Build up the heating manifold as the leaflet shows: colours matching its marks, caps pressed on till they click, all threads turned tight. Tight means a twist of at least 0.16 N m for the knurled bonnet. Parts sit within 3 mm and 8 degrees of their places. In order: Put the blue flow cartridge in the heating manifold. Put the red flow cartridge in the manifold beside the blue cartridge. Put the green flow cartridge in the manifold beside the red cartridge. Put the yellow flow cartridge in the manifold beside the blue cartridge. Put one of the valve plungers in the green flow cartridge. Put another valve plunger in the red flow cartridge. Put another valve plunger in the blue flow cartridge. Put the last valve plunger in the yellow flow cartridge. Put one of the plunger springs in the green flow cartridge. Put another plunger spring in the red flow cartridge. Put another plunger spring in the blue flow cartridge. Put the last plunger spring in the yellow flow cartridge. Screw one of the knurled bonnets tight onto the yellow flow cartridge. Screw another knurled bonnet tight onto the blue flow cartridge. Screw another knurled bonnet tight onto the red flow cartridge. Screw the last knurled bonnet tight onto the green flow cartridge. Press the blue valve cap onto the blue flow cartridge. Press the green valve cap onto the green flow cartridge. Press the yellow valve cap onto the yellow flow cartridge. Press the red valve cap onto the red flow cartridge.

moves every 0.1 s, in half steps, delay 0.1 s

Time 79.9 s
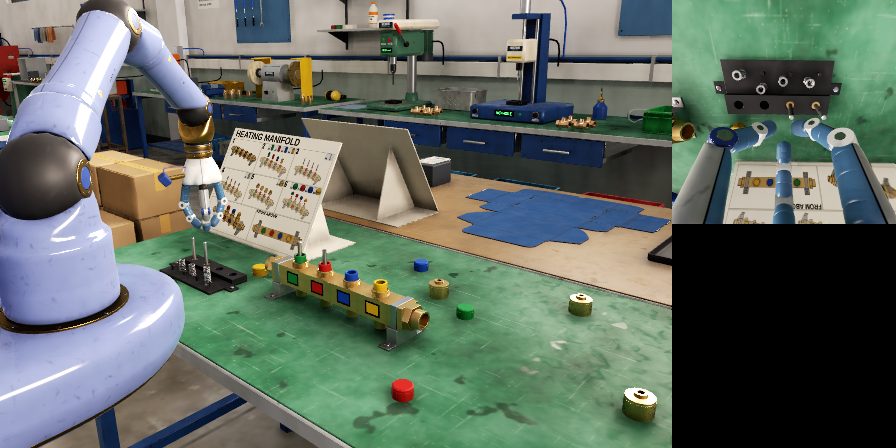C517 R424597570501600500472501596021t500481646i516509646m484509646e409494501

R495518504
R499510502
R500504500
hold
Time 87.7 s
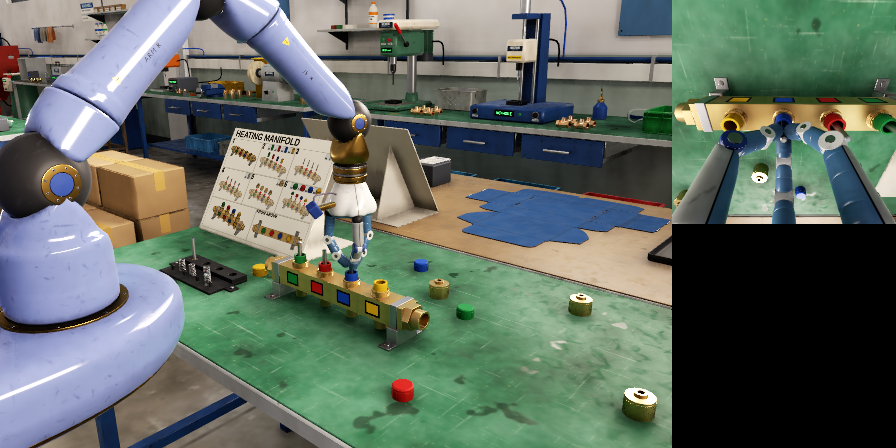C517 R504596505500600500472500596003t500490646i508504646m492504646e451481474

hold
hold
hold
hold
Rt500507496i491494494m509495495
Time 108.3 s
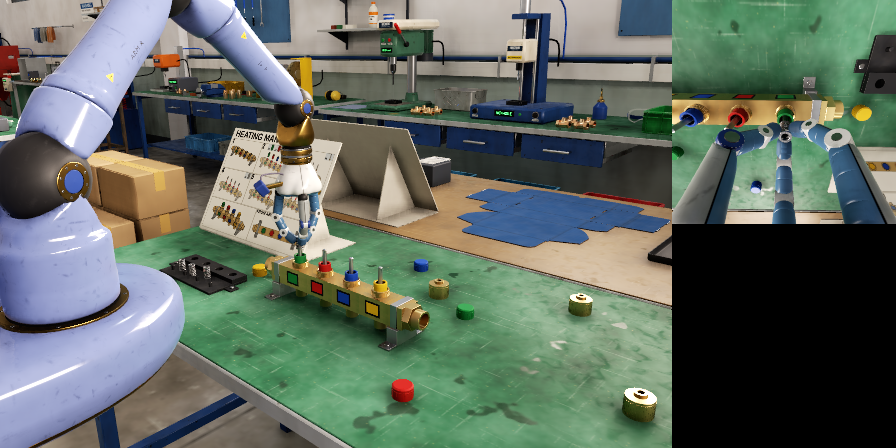C517 R480593529501600499472501596010t500488646i513507646m491506646e436480483

R500510500
R499510497
R499510497
R500510500
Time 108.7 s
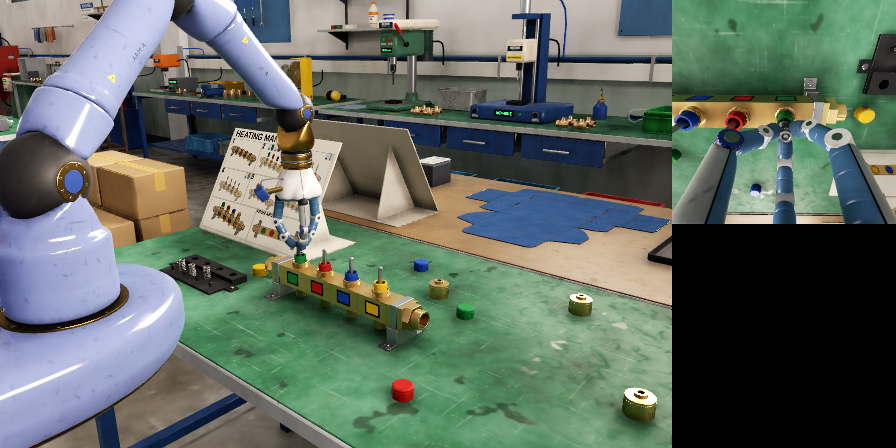C517 R480595529501600499472501596010t500488645i514507646m491507645e436481484

R500510500t501509496m510494495
R500510500
R500508500
R500508500t501509496i485492492m511495494
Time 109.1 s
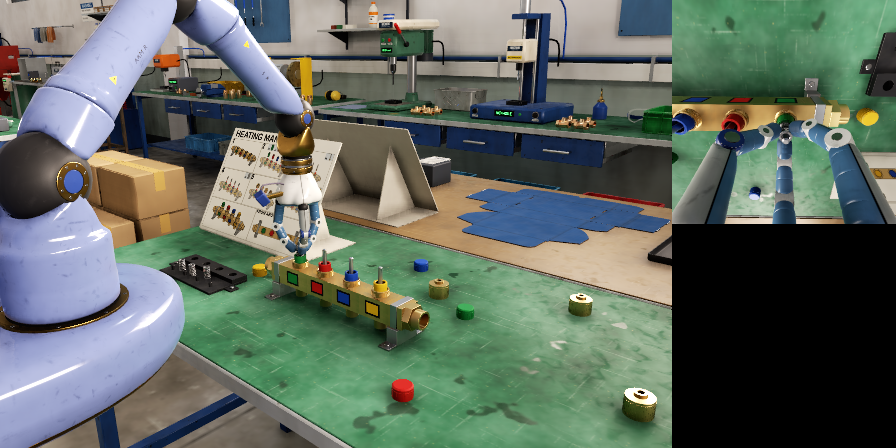C517 R480597529501600499472501596010t500488646i514507646m491506646e437482485

R500506500
hold
hold
Rt501508496i488493493m509495495
R500498500t500503498i495497497m504498498
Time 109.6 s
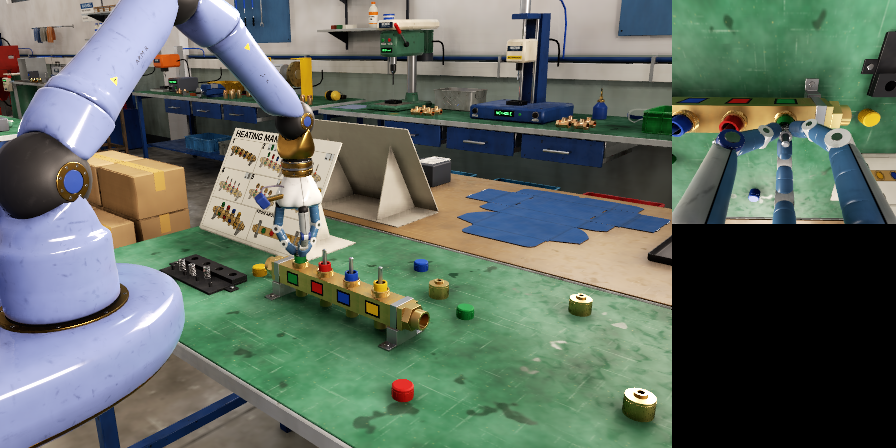C517 R480598529501600499472501596010t500488646i514507646m491506646e437482485

R500496500t500499500i501500500m499500500
R500494500t500499500i501501500m499501500
R500486500t500498500i501501500m499501500
R498476499500498500500t500498500i501501500m498501500
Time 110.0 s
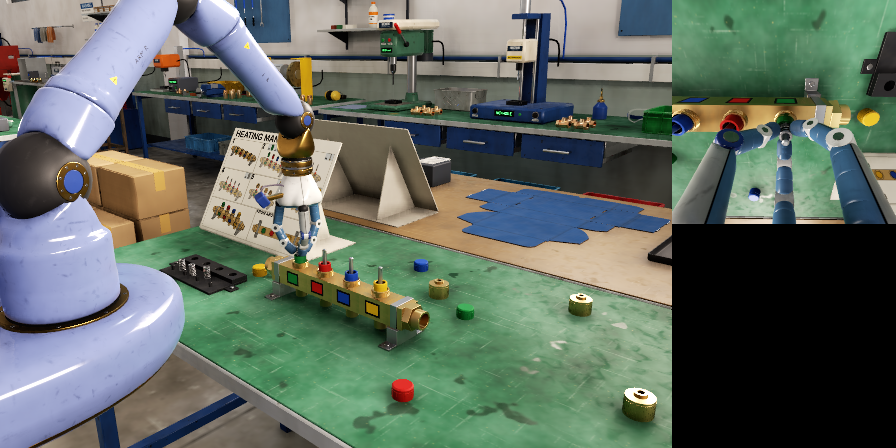C517 R480598529501600499472501596013t500486646i515508646m489507646e437482485

R495462502500494500500t500495500i503502500m496502500
R487452507500490500500t500494500i505503500m493504500
R462460520500490500500t500495500i503502500m494503500
R436478534499490502500t500497500i501501500
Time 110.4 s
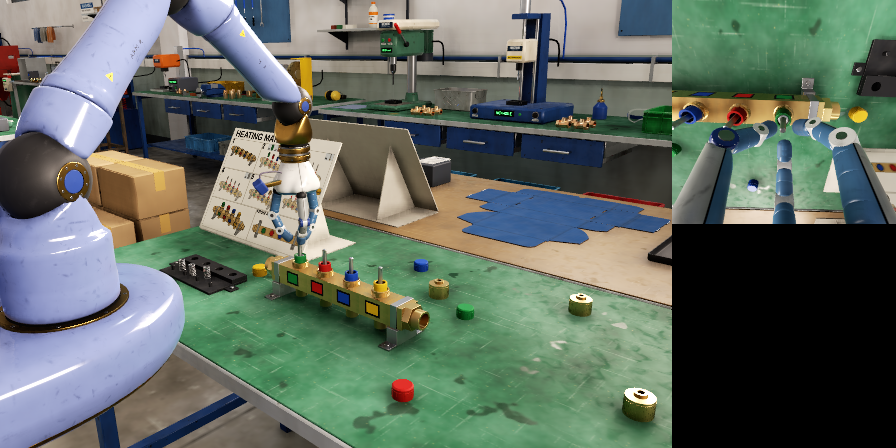C517 R479590530501600500468501595022t500481646i518510646m486509646e435478482

R421504541499488502500
R418524542500488500500m499500500
R418532542500488500500e461516529
R414532544500488500500
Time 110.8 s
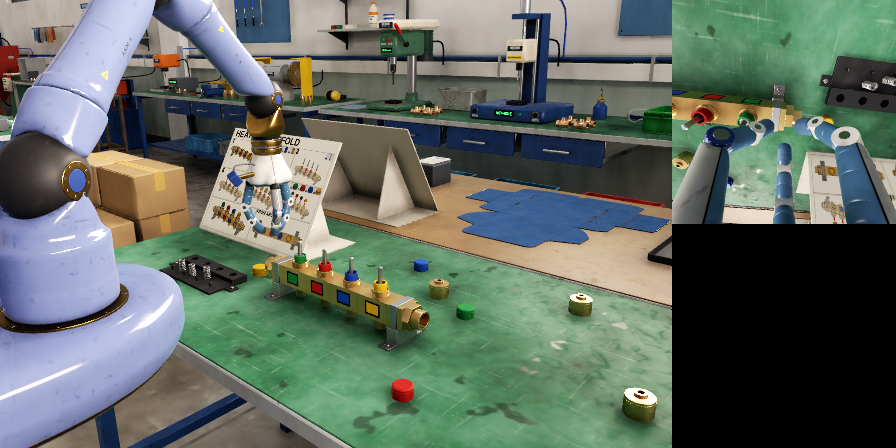C517 R463590538501600499460501592027t500479646i519511646m482511646e428478484

R414532544500488500500
R415532543502490501500
R416532541502490501500
R419532540502488501500
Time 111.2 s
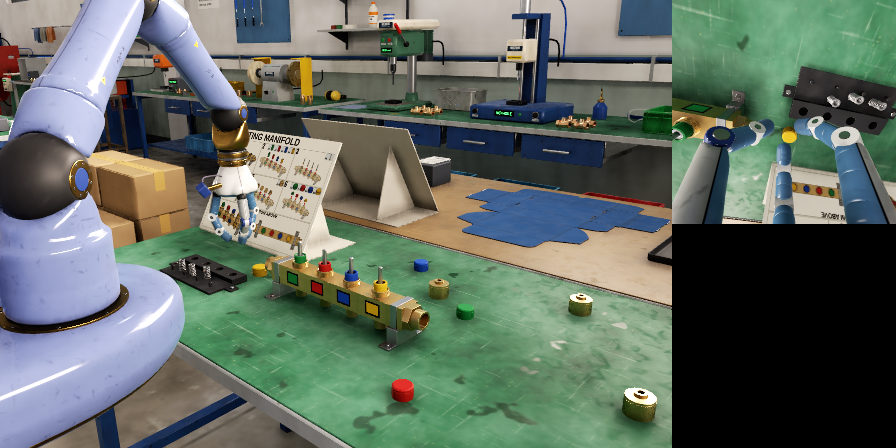C517 R444597548501600499452501588028t500479646i519511646m481511646e420482491

R430536537502488501500
R446538528500488500500
R465534518500488500500
R482528508502490501500
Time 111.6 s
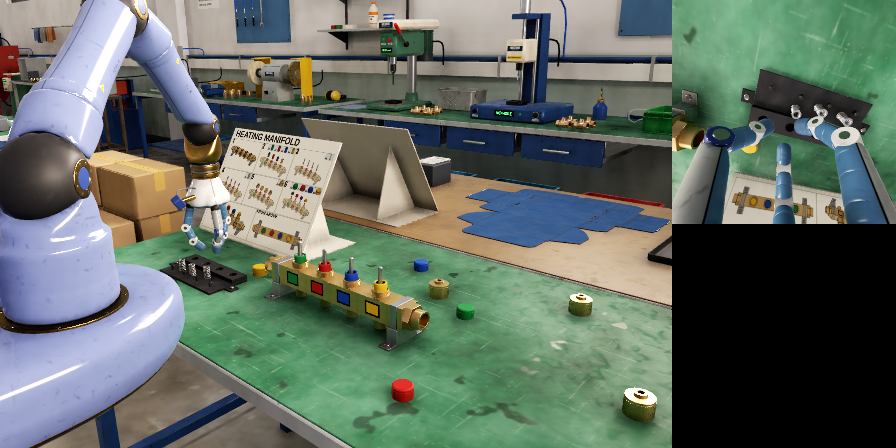C517 R429605556501600499445501583028t500479646i519511646m481511646e413489497

R495518502502494501500
R500510500
R500504500
hold
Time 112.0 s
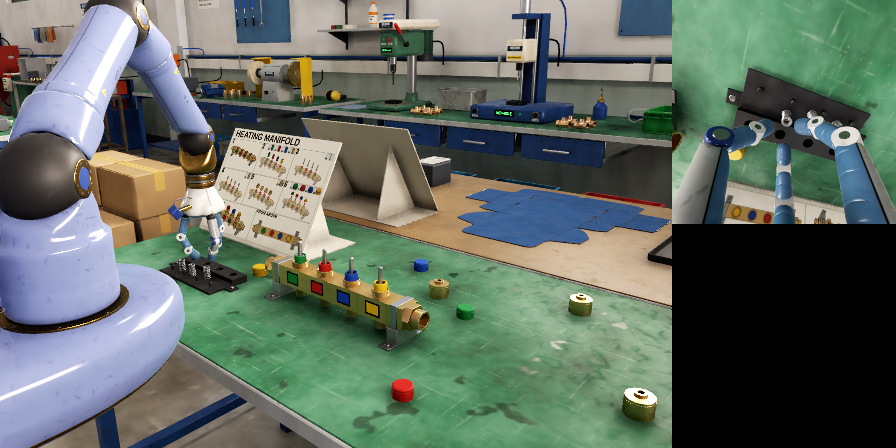C517 R427609557500600500441501581028t500479646i519511646m481511646e413492499

hold
R498512499t500502500i498499500m502499500
R496528500t500504500i496498500m504498500
R496534500
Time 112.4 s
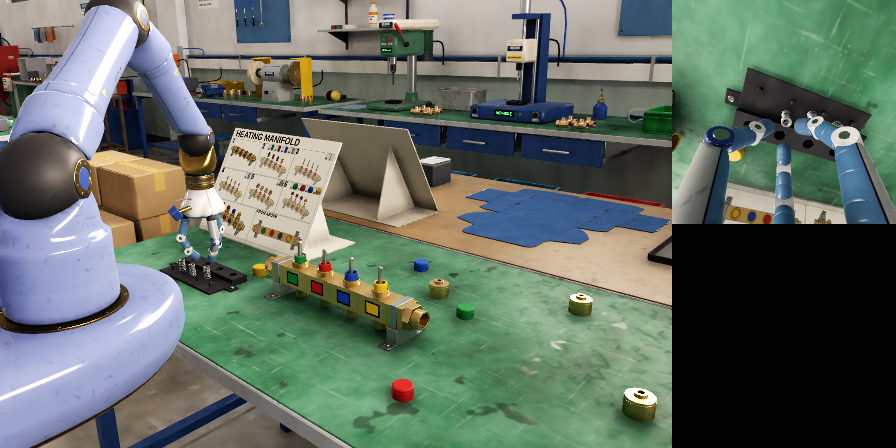C517 R427611557500600500441500581027t500479646i519511646m482511646e413492500

R496532498t500504500i496498500m504498500
R498520499t500504500i496498500m504498500
R498510499t500504500i496498500m504498500
R500504500t500504500i496498500m504497500
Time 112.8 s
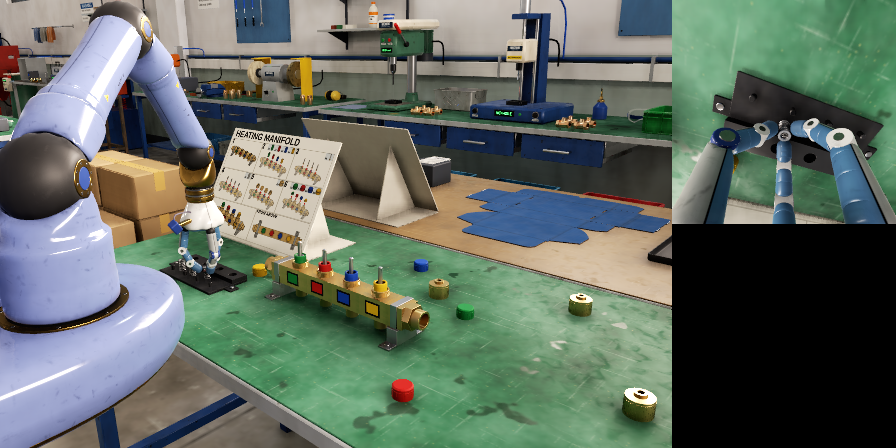C517 R426617557500600500441500581016t500484646i514509646m486508646e413496502

Rt500500501i498499500m500499500
Rt500503498i495497497m505497497
Rt500507496i490494494m510494494
Rt500511494i487492492m513493492
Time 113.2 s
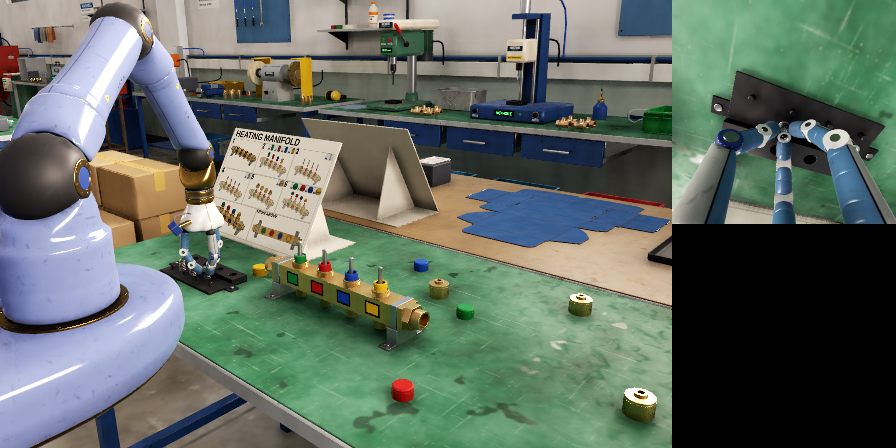C517 R426618557500600500441500581012t500486647i512508647m488507647e413496502

R500496500t500510495
R500488500
R501476498
R507458490500504500500i488494493m511493494
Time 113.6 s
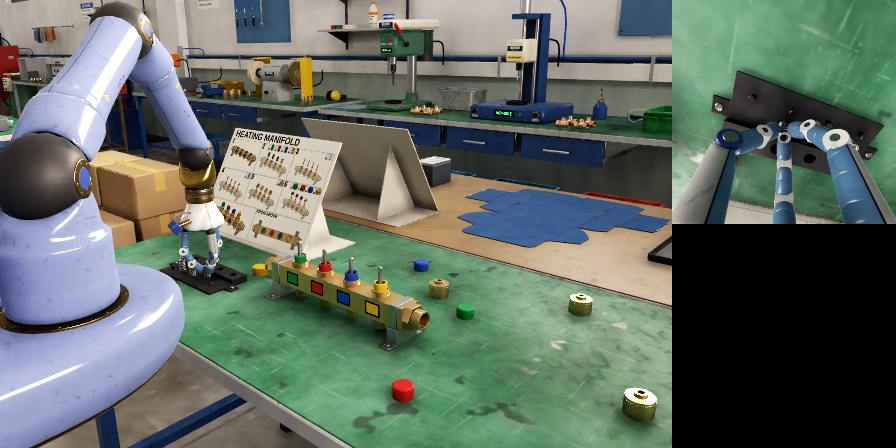C517 R426617557500600500441500581010t500487646i512506646m490507645e413496502

R519444481500508500500e499458472
R538440464500510500500e508450464
R552444446499510502500e519446456
R565452435499510502500
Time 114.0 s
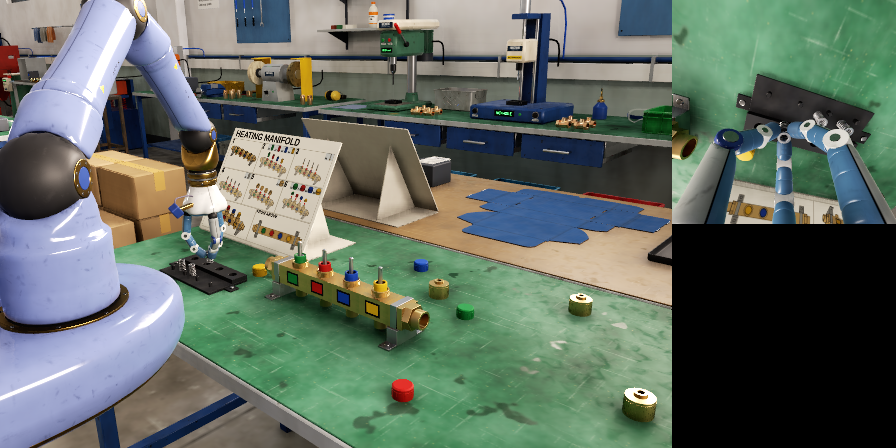C517 R430606552500600500445500583010t500487646i512507646m489507646e414487496

R573458428498510499500
R576462427498510499500
R578462428500510500500
R585462437500510500500
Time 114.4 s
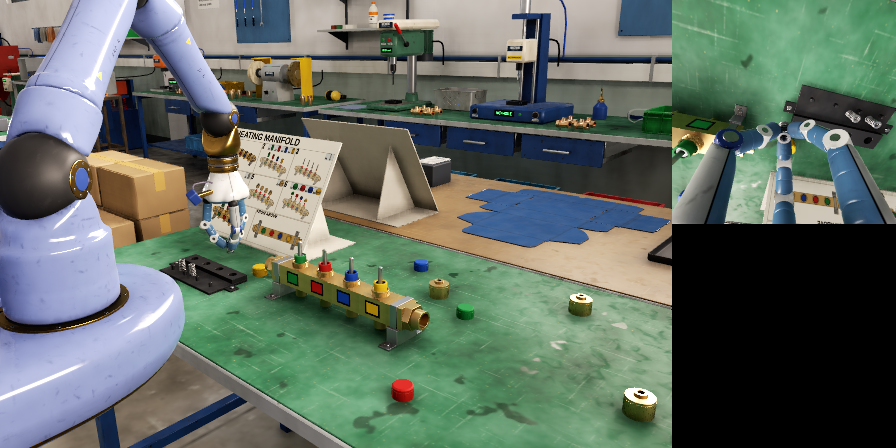C517 R445596537500600501451500587010t500487646i512507646m489507646e421476485

R589462448497510501500
R597462459497510501500
R601462466498510499500
R601464469498510499500
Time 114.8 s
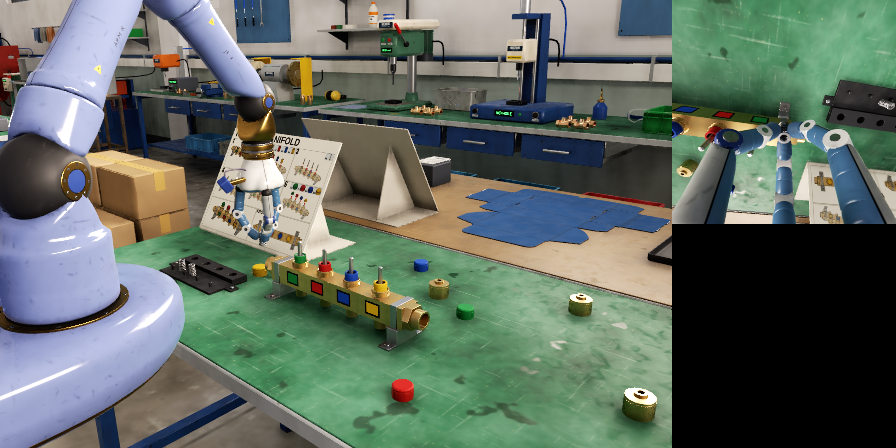C517 R465588526500600501458499591010t500487646i512507646m489507646e429471476

R599466472498512499500
R589482475500512500500e532512499
R573498478500510500500
R546514486501510498500
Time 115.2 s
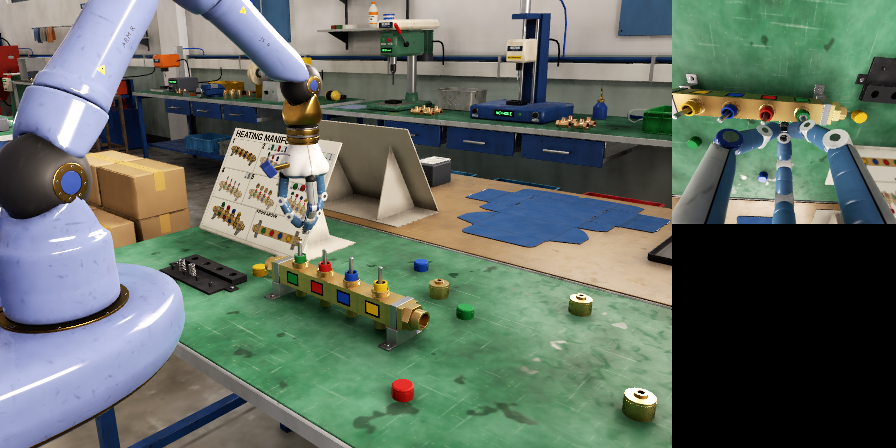C517 R486582519499600500466500594010t500487646i512506646m489507646e437473474

R522524494501510498500m511492493
R505520498
R502510501
R500504500
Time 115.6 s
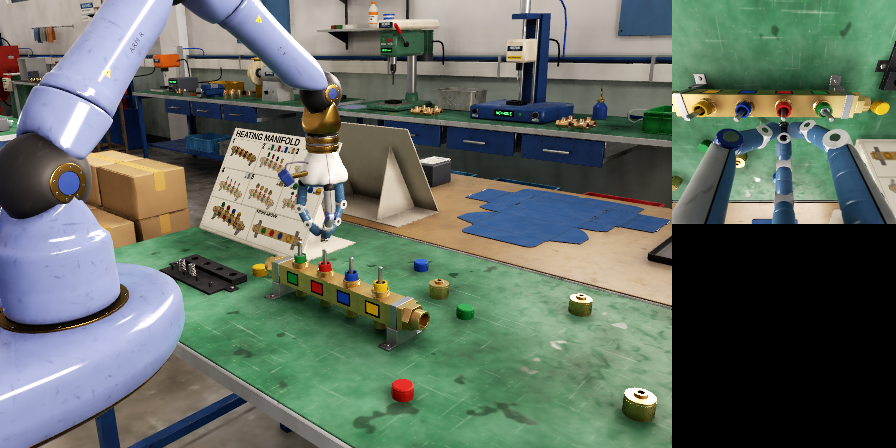C517 R492585517500600500472500596010t500487646i512506646m489506646e441476476

hold
hold
hold
R499502497
R499504497
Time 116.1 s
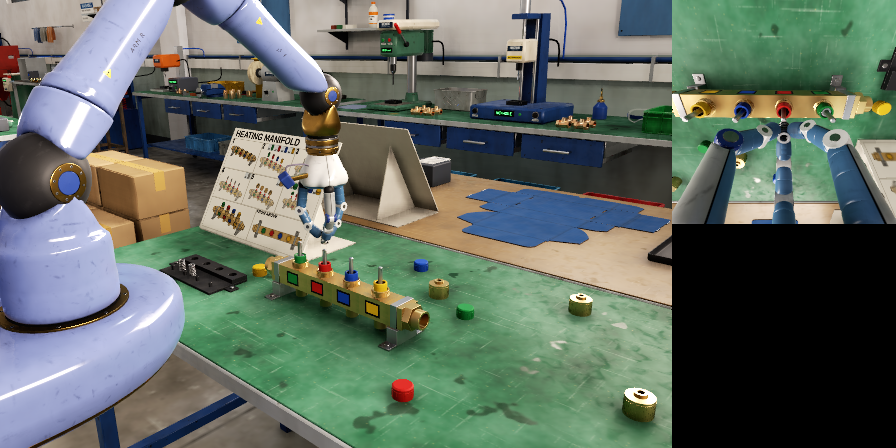C517 R492586517500600500472500596010t500487646i512506646m489506646e441476476

R498506499
R498508499
R500510500
R501510498
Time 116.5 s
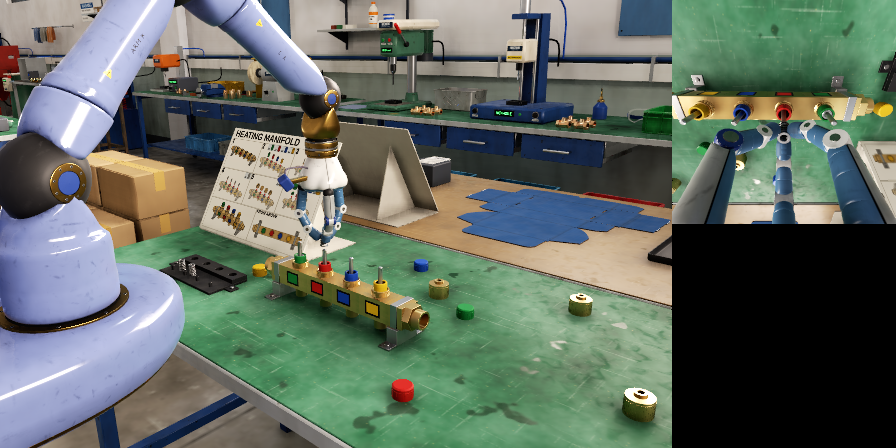C517 R492587517500600500472500596010t500487646i512506646m489506646e441476476

R501510498
R500510500
R500510500
R500510500
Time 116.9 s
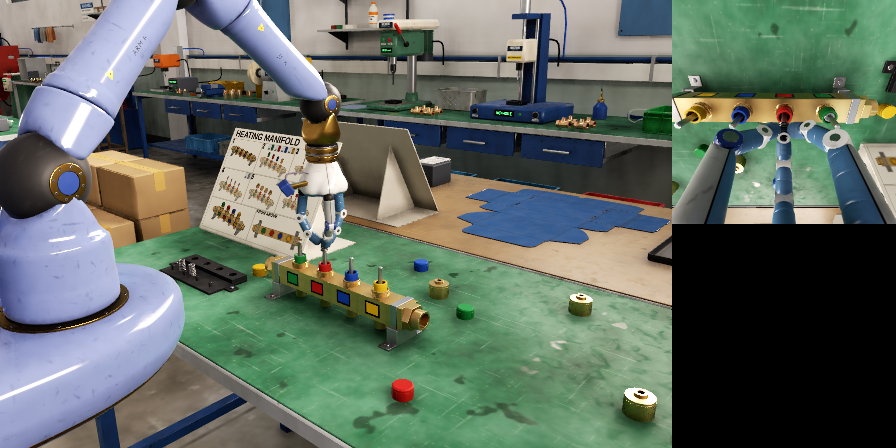C517 R492590517500600500472500596010t500487646i512506646m489506646e442477477

R500510500
R500510500
R498510499
R498510499
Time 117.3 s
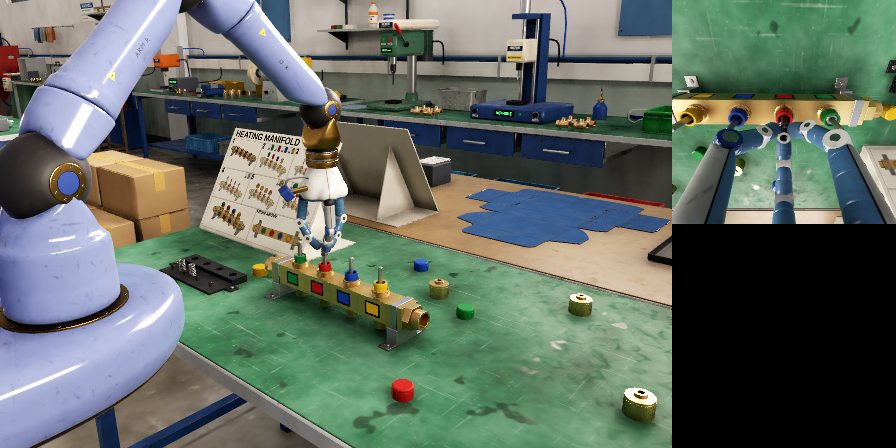C517 R492592517500600500472500596010t500487646i512506646m489506646e443478478

R500510500
R500510500
R500508500
R500508500
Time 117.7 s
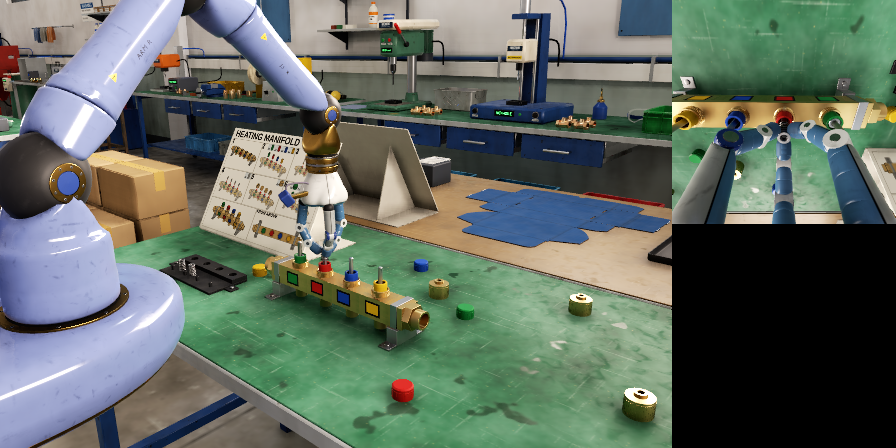C517 R492594517500600500472500596010t500487646i512506646m489506646e443479478

R500510500
R500510500
R500510500
R500510500
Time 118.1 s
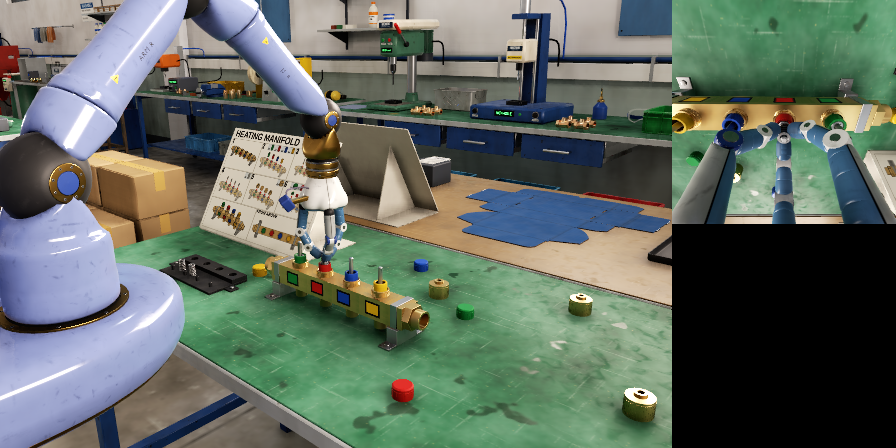C517 R492596517500600500472500596010t500487646i512506646m489506646e444480479

R500508500
hold
hold
hold
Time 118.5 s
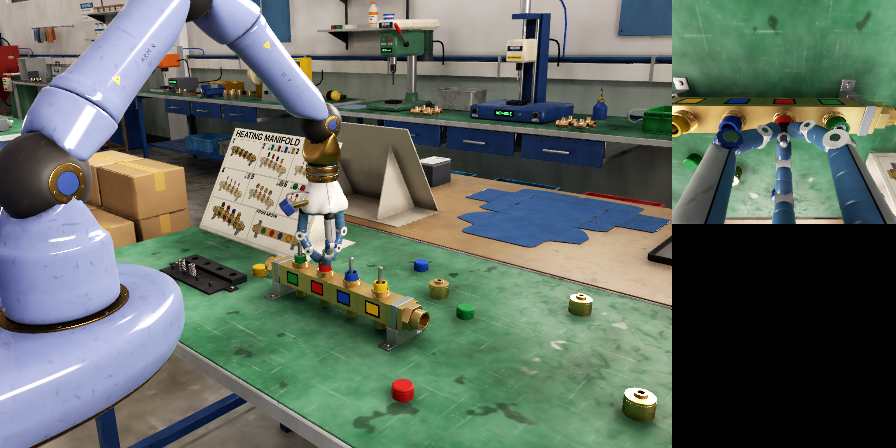C517 R492598517500600500472500596010t500487646i512506646m489506646e445481480

R501498498t500505497i494497497m505496497
R501496498t500499500i499500500m501500500
R498496499i501500500m499500500
R498494499t500499500i501501500m499501500
R500486500t500498500i502501500m498501500
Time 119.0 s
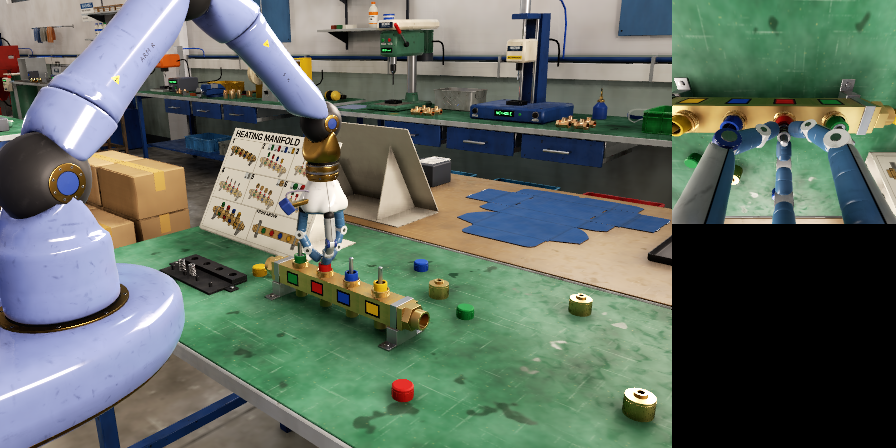C517 R492597517500600500472500596013t500485646i513507646m488507646e444481479

R500474500t500497500m498501500
R495458504t500495500i505503500m495503500
R484446509t500495500m495503500
R457454524
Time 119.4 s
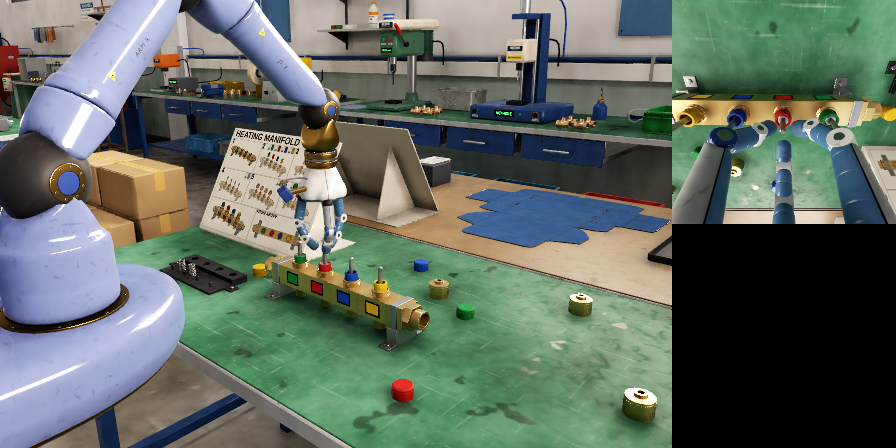C517 R491590517500600501472499596021t500481646i516509646m484509646e442478477

R432470541
R415490552
R409506555e450500525
R406514556
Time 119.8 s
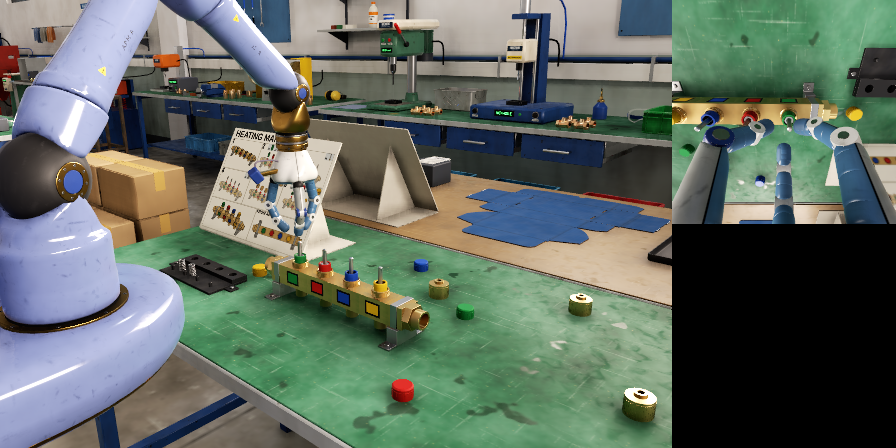C517 R476585526500600500472500596027t500478646i519510646m482511646e434474477

R403514557
R404514555m499500500
R407516554
R406516556
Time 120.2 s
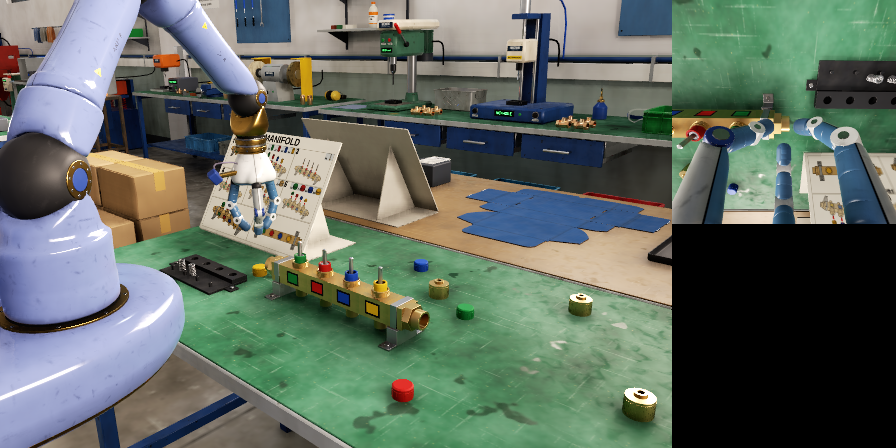C517 R455589539500600500472500596027t500478646i519511646m481511646e424475483

R406514556500500500500
R404516555
R406516556
R410524553
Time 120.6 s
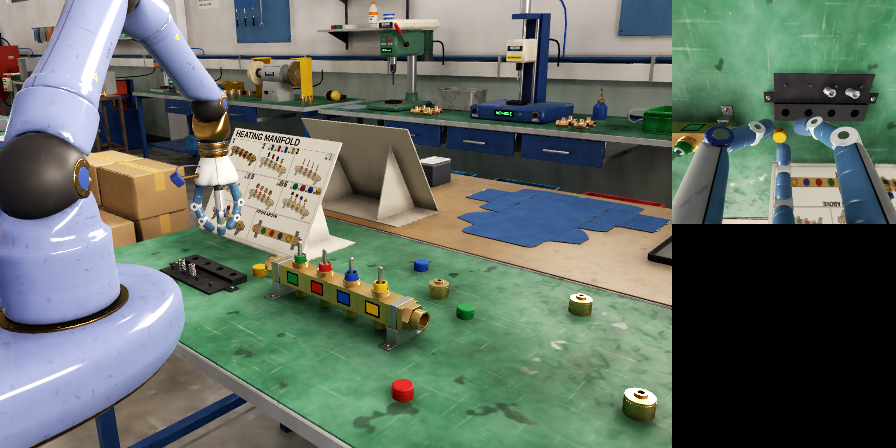C517 R434592551501600500472500596027t500478646i519511646m481511646e414480489

R416536550
R440552536
R467562519e478542531
R485554506
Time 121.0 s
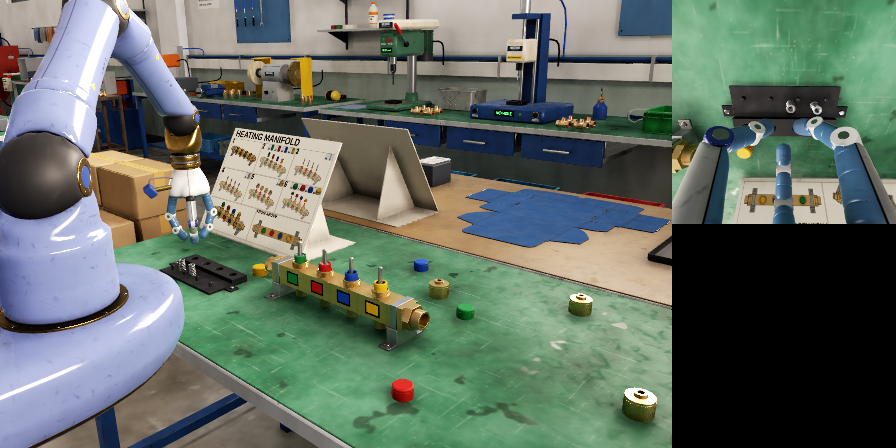C517 R419601560500600499472501596027t500478646i519511646m481511646e406488497

R494538503
R500522500
R501512498500500500500
hold
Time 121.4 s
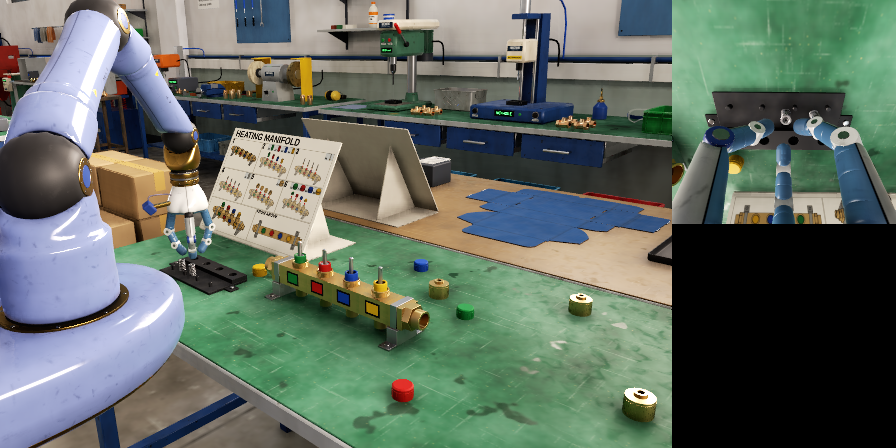C517 R418609561500600500472500596027t500478646i519511646m481511646e405493500

R500500500
hold
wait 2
R497514501t500504500i497498500m504498500
R496528500
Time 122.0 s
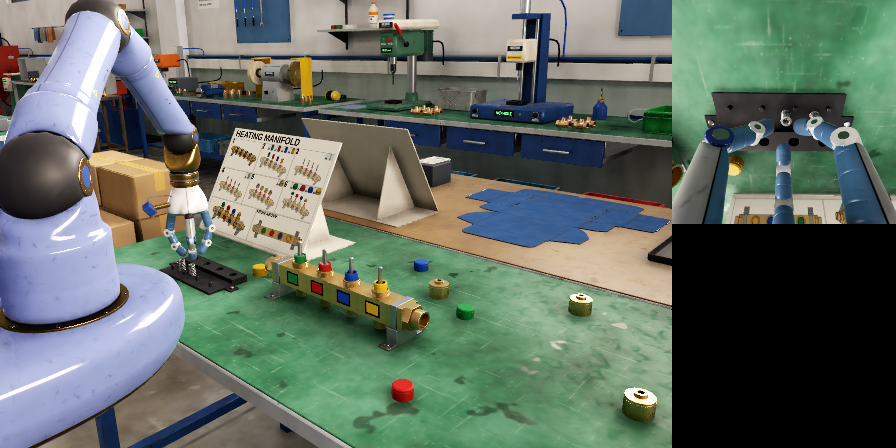C517 R418610561500600500472500596027t500479646i518510646m481511646e405494501

R496534500i496498500m504498500
R496532500t500504500i496498500m504498500
R498522499i496498500m504498500
R500510500t500504500i496498500m504498500
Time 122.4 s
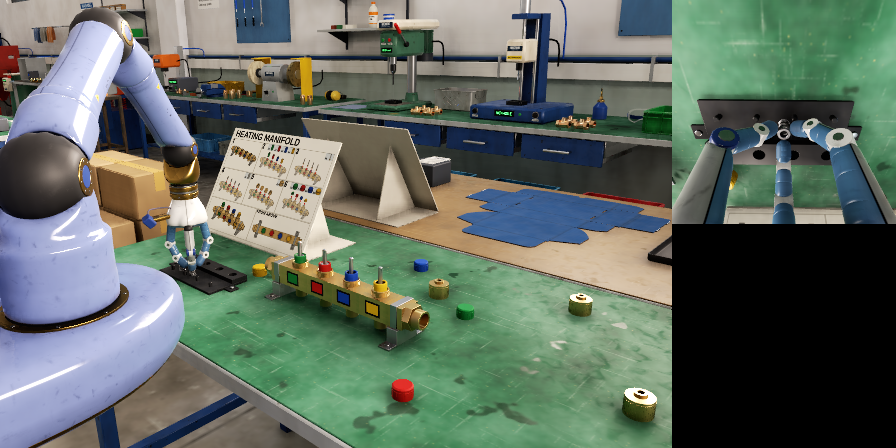C517 R417617561500600499472501596016t500484646i514508646m486508646e405498503

R502502501t500504500i496498500m504498500
Rt500499500i499500500m501500500
R500500500t500503498i494497497m506497497
Rt500507496i489494493m510494493
Rt500510495i487492492m513492492
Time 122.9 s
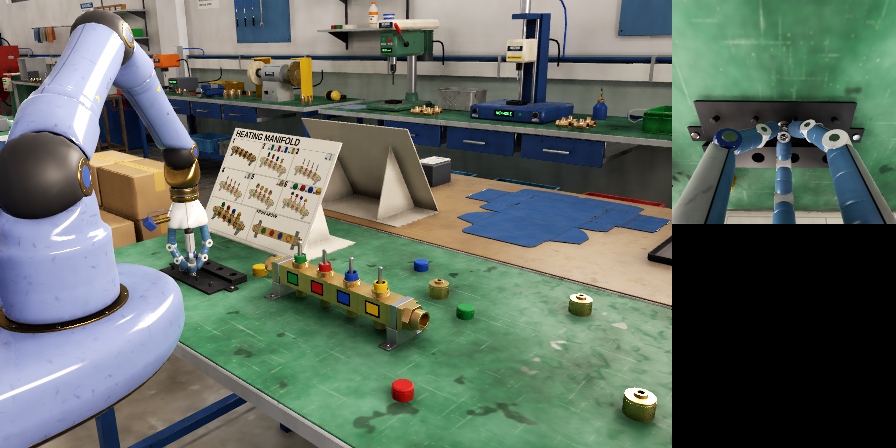C517 R417617561500600500472500596012t500485646i512507647m488507647e405499504

R500498500i488493493m512493493
R501488498
R504474497
R509458491
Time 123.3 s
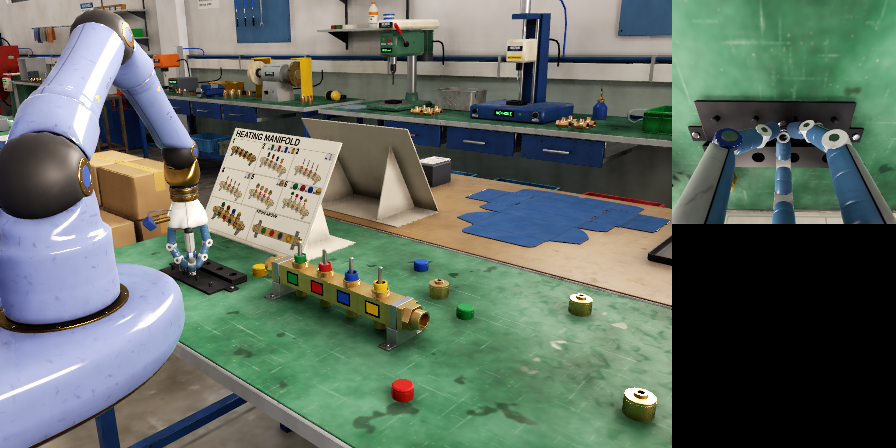C517 R417617561500600500472500596010t500486645i511506646m489506646e405498503

R519448481
R539444462
R557448445
R570458434
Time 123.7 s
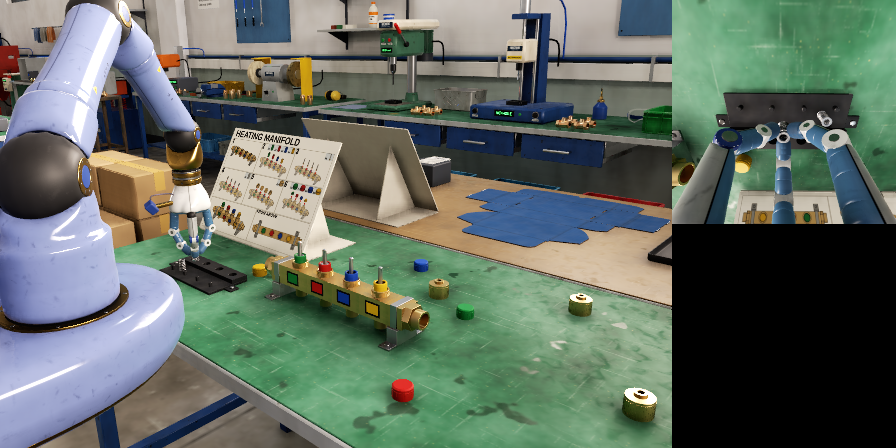C517 R421606556500600500472500596010t500486645i511506646m489506646e407489498

R578468428
R580470425
R580470425
R581470426e533468456
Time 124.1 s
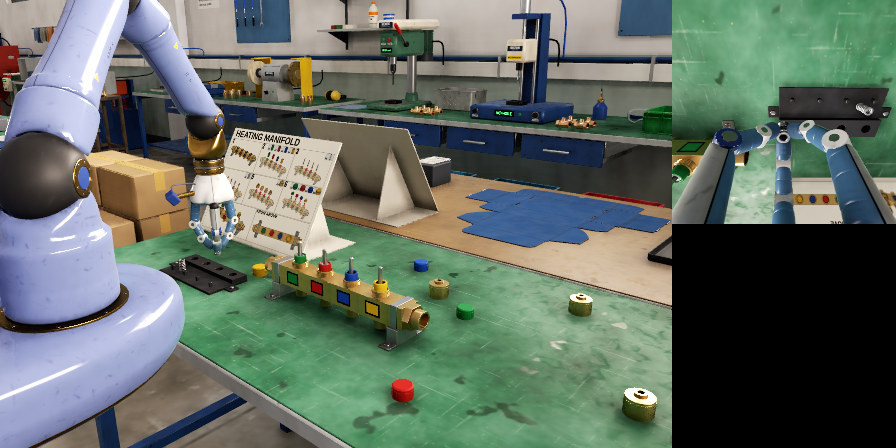C517 R437598541500600501472500596010t500486645i511506646m489506646e416478488

R582472429e531472460
R587472436e536478463
R593470441e539484466
R597470451e539492474
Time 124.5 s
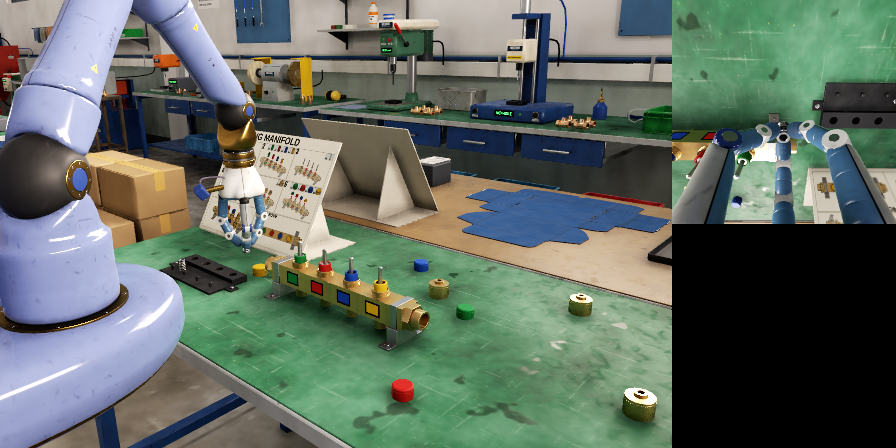C517 R455592526500600501472500596010t500486645i511506646m489506646e424472478

R599472456e539496478
R602472460e542502482
R602472460e541504484
R602472460500500500500e542508486
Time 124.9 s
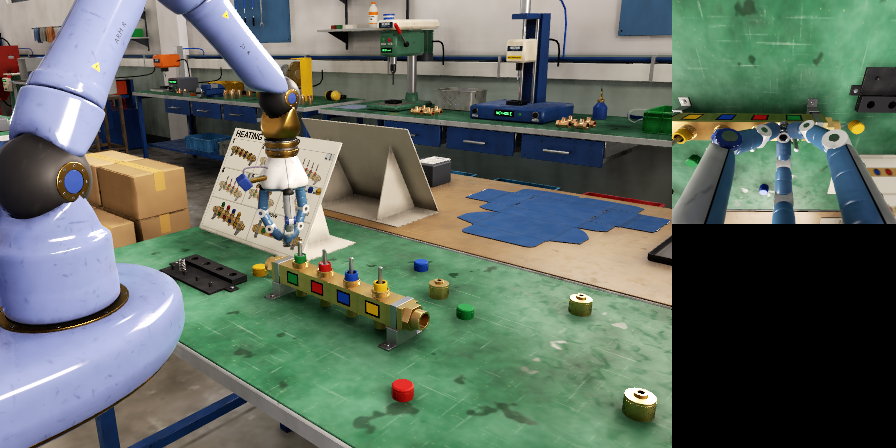C517 R477586516500600500472500596010t500486645i511506646m489506646e433470473

R599474460
R587488465
R573502471
R545516484
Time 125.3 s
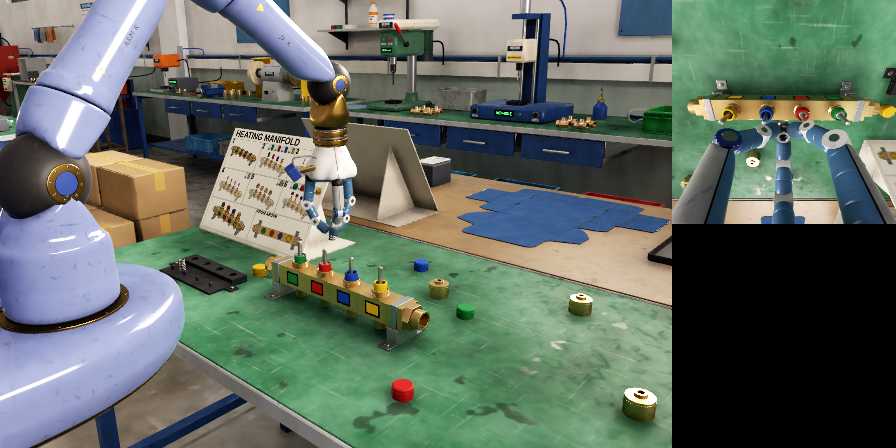C517 R498581507499600500472500596010t500486645i511506646m489506646e442473470

R520526493
R506520497i489492494
R503510499
R500504500
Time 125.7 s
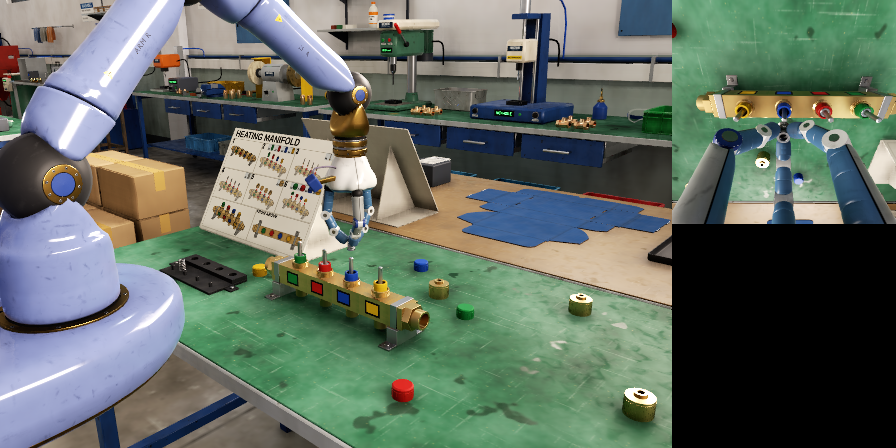C517 R505585505500600500472500596010t500486645i511506646m489506646e447476471

hold
hold
hold
hold
R498504499
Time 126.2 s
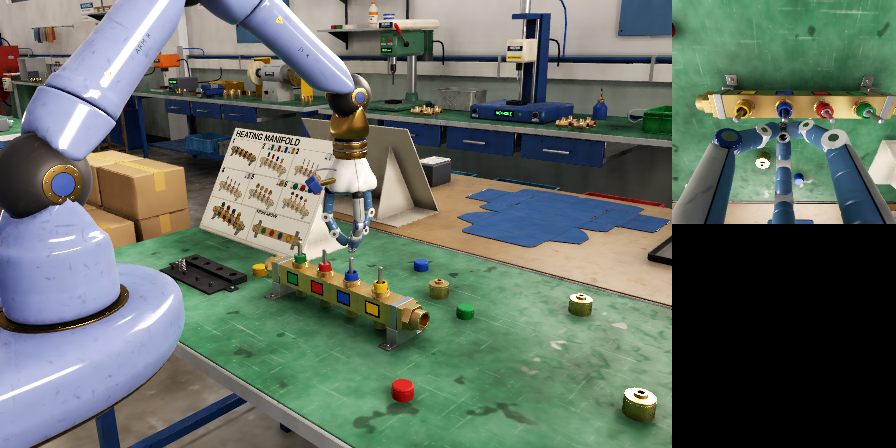C517 R505586505500600500472500596010t500486646i511506646m489506646e447476471

R496508500
R496510500
R498510499
R501510498
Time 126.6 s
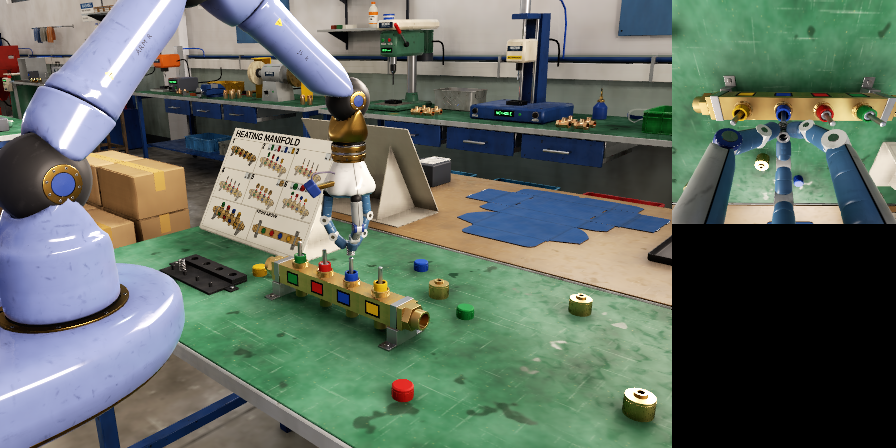C517 R504587505500600500472500596010t500486646i511506646m489506646e447477472

R500510500
R500510500
R500510500
R500510500
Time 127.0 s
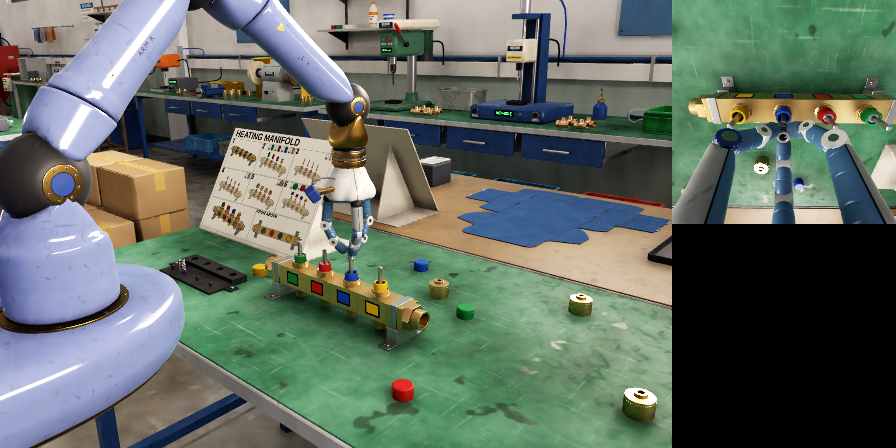C517 R504590505500600500472500596010t500486646i511506646m489506646e448478472

R500510500
R500510500
R500510500i488493492m511494494
R500510500
